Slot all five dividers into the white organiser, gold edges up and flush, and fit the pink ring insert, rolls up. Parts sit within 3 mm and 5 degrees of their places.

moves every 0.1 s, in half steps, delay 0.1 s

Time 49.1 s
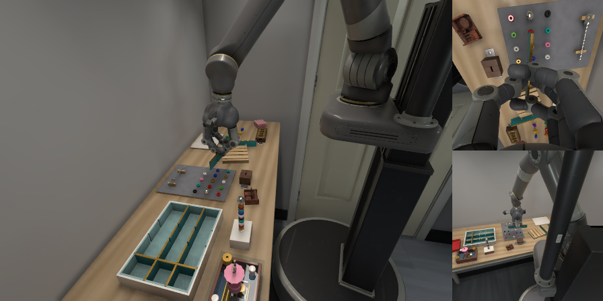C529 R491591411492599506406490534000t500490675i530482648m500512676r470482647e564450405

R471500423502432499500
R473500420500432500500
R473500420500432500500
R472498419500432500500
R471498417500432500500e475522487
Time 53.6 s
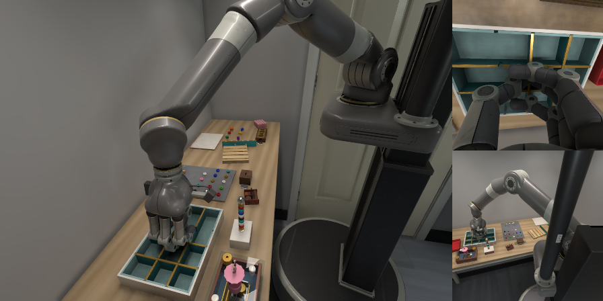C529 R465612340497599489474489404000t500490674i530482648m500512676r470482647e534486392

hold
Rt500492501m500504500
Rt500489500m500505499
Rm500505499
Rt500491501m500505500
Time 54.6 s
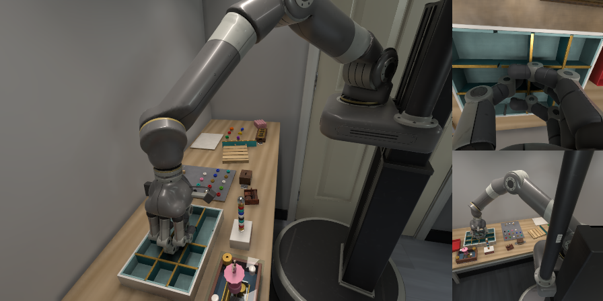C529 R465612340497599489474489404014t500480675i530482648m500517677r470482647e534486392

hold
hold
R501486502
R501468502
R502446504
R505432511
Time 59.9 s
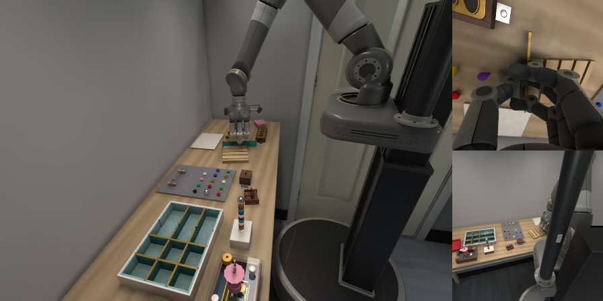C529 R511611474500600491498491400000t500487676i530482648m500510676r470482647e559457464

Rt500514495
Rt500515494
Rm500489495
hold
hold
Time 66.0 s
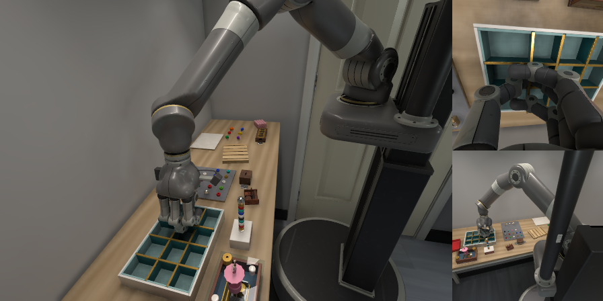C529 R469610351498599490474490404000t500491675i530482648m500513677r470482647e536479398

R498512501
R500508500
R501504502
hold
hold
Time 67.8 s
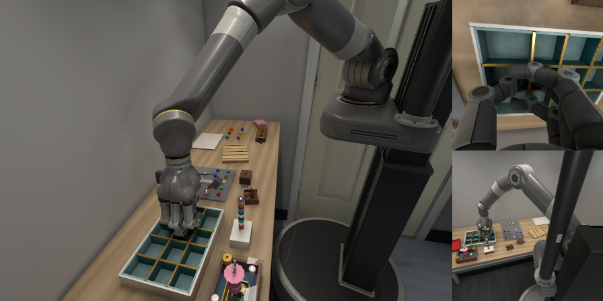C529 R469612351498599490474490404012t500482676i530482648m500516678r470482647e536480397

R500474500
R501462502
R501456502
R500458500
R500466500
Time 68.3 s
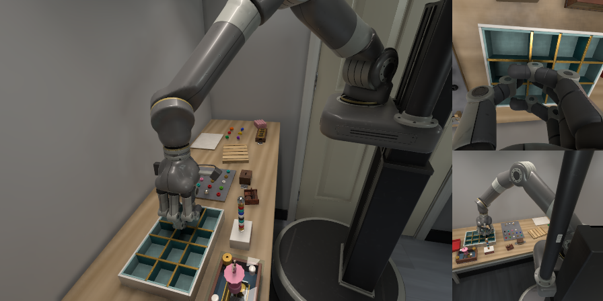C529 R469605351498599490474490404012t500481676i530482648m500516678r470482647e538476399

R500482500
hold
hold
hold
R501486502t500491500i500536527m500510500r500537528
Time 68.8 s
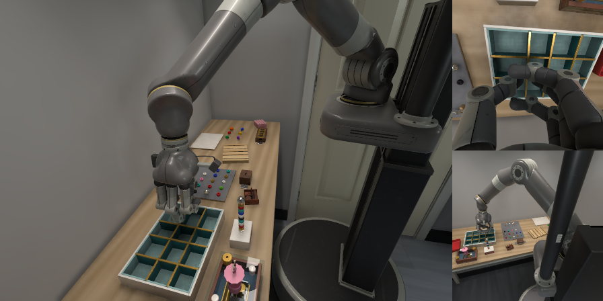C529 R469600351498599490474490404012t500481676i530482648m500516678r470482647e539474399

R503472507t500482500i500550530m500517500r500550530
R512466528501502502500t500476500i500546523m500525500r500546523
R522466552500504500500t500476500i500538508m500523500r500537508
R531472578502508499500t500484500i500523502r500523502
R540482598502510499500i500515501
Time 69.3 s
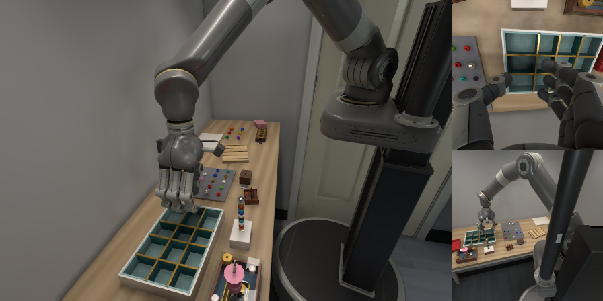C529 R472592359497599490472490404061t500458676i530536678m500542678r470536677e543467403

R546490609502514499500
R547494615501516497500e539456544
R547498615501518497500
R546500613502520499500
R547500615502522499500
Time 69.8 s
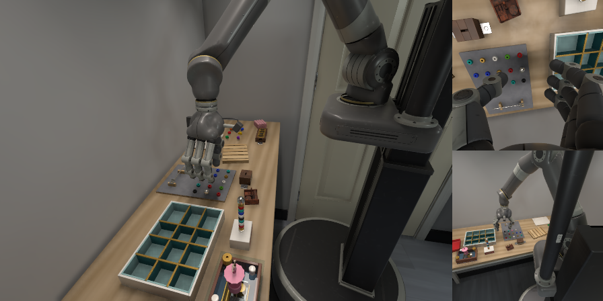C529 R485591390496600492458491410071t500452676i530546678m500546678r470546678e554454416

R547500615502522499500
R545500616501522497500
R547500615503522497500
R547500615503524497500
R546500613502524499500
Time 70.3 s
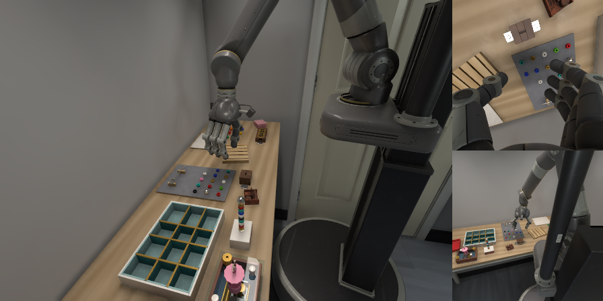C529 R498591422495600493440492421071t500452676i530546678m500546678r470546678e564446429

R546500613502526499500
R547500615503526497500
R547500615503524497500
R547500615502524499500e517494525
R546500613502526499500e514498527
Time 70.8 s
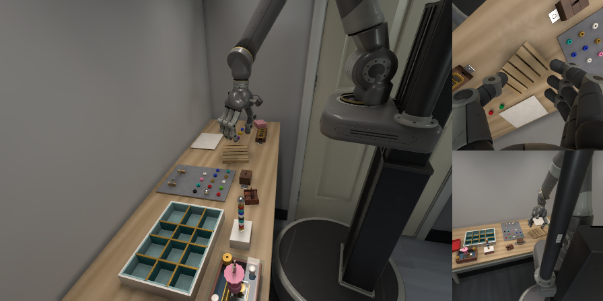C529 R511591454495600496422493437071t500452676i530546678m500546678r470546678e571443439

R546500613503526497500e512500532
R547500615503524497500e508502534
R548500617502522499500
R547500615502520499500
R547500615501520497500
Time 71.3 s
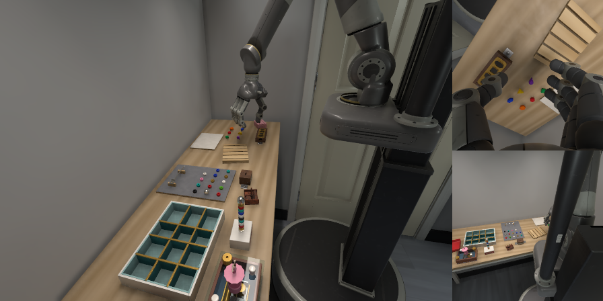C529 R525591486495600498410495457071t500452676i530546678m500546678r470546678e575443448

R546500613501520497500
R544502614502518499500
R545506616502516499500
R546512613502516499500
R543522606502512499500
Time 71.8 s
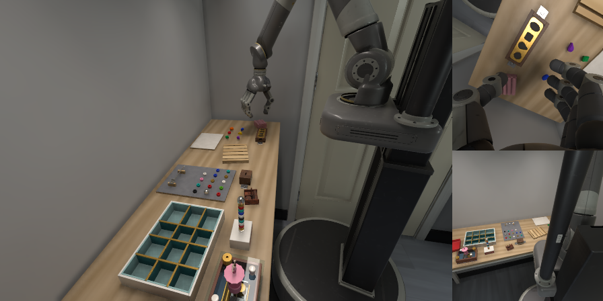C529 R537592517496600498404496473071t500452676i530546678m500546678r470546678e575447462

R539534592502508499500
R527548563e480538550
R512556532e477534538
R502548510
R501530502
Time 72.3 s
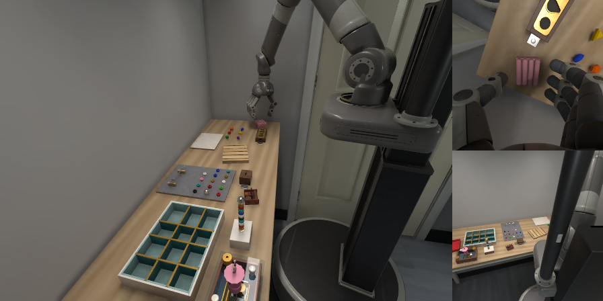C529 R545603535497600499403496478071t500452676i530546678m500546678r470546678e572457478

R501514497
R499504498
hold
hold
hold
R498502501
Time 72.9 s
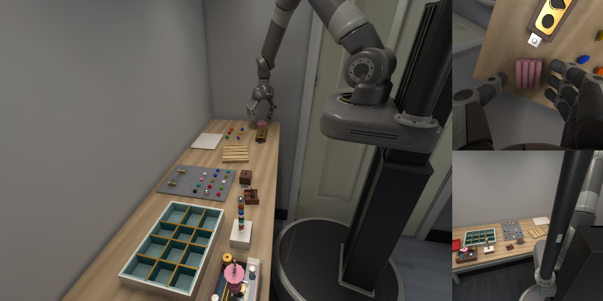C529 R545606535496600499403496478071t500452676i530546678m500546678r470546678e570459480

R497504503
R494506507
R494506507
R497508503
R497510503
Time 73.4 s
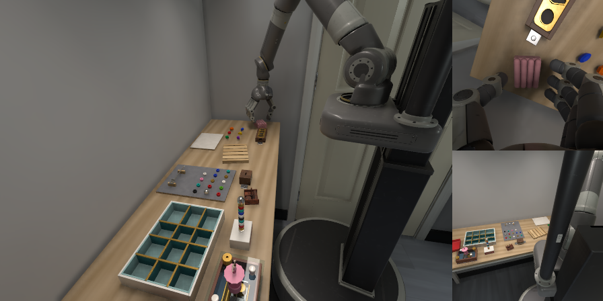C529 R544608537497600499403496478071t500452676i530546678m500546678r470546678e570460481

R497510503
R499510503
R500510500
R500512500
R500512500
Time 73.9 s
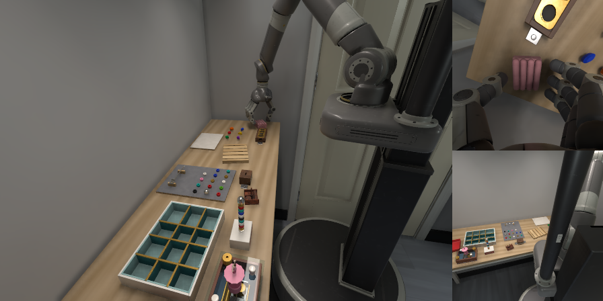C529 R544611537496600499403496478071t500452676i530546678m500546678r470546678e569462483

R500510500
R500508500
hold
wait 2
Rt500507500i500493500m500493500r500494501
Rt500512500i500488500m500488500r500488501
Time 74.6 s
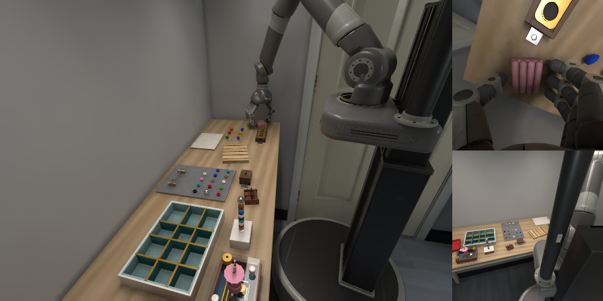C529 R543613537496600499403496478071t500452676i530546678m500546678r470546678e568463484

Rt500512500i500488500m500488500
Rt500502500i500499500m500499500r500499500
Rt500508498i500496499m500496499r500497499
Rt500515496i500493498m500493498r500493498
Rt500520495i500489498m500489498r500489498
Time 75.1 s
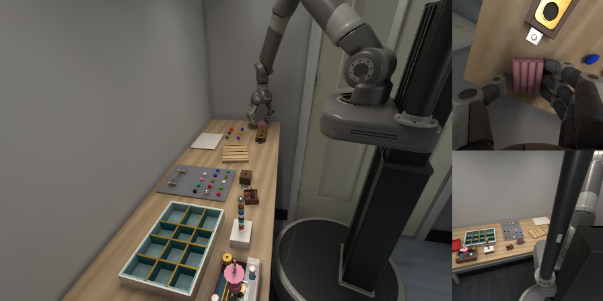C529 R543613537496600499403496478053t500461676i530537678m500537678r470537678e568463484

hold
Rt500517496
Rt500516496
Rt500515497i500491499m500492499
R500496500t500514497i500492499r500492499
R500482500
R501464497t500513497m500493499
R501444497i500493498r500493498
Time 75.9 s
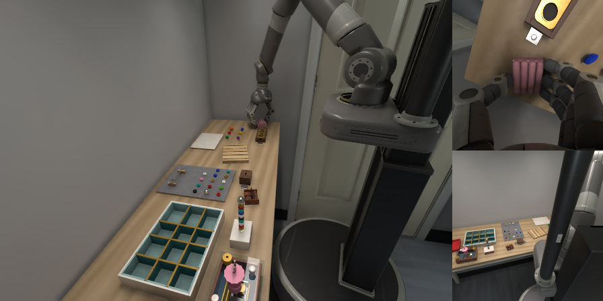C529 R543611537496600499403496478049t500463676i530535678m500535678r470535678e569462483

R494430485t500512497
R479428455500502500500i500493499m500494499
R463438424500504500500
R452458403500506500500
R450478393500508500500
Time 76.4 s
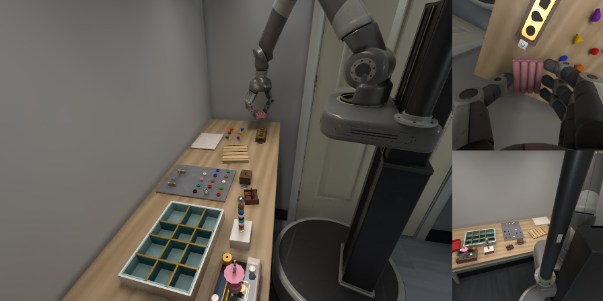C529 R539594528496600500402496479049t500463675i530535678m500535678r470535678e573451469

R448490388500508500500
R447496386498508501500
R446498388499510503500
R447500390501510502500
R448500388501510502500e487494438
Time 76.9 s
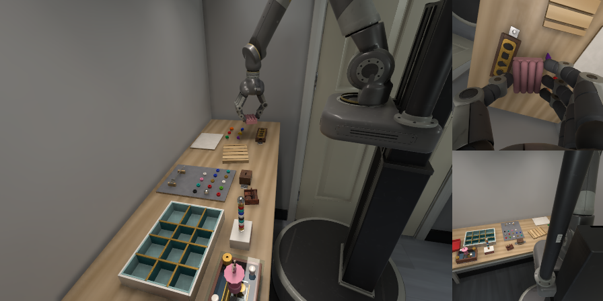C529 R524591497495600501401495488049t500463675i530535678m500535678r470535678e572445452

R447500386499510503500
R447500386499510503500
R446500388501510502500
R446500388501512502500
R448500388501512502500
